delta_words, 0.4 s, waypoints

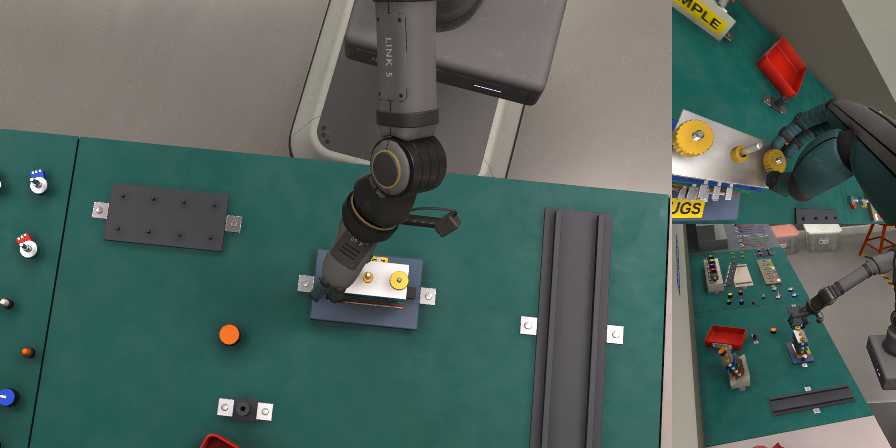R -8 1232 199, -12 99 4, -58 -4 -82, 20, tips 7 25 103, 19 56 105, 4 60 105. Base. Camera 1344, -1 98 21, 100 1 0

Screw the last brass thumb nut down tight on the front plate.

R up 1 ccw 18 open 14t506490502i499506501m500504501 B500500500
